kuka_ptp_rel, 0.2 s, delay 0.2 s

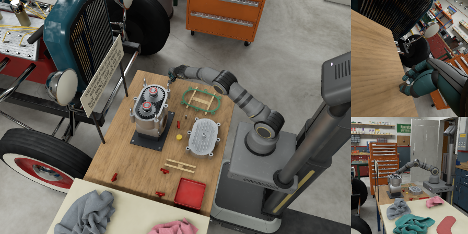R joints 19 60 -16 68 -20 14 46, 602 -337 747, 7 -8 -99, 64 -76 10, 11, tips 13 27 105, 20 50 106, 6 50 106. Torso joints 460. Base. Camera 270 761 2028, 15 -54 -83, -96 -28 1

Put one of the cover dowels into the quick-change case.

GRIP(1.5)
SET_thumb({thumb_x 0.0, thumb_y 0.9, thumb_z 0.0})
SET_index({index_x -0.5, index_y -1.6, index_z -0.5})
SET_middle({middle_x 0.0, middle_y -1.3, middle_z 0.0})
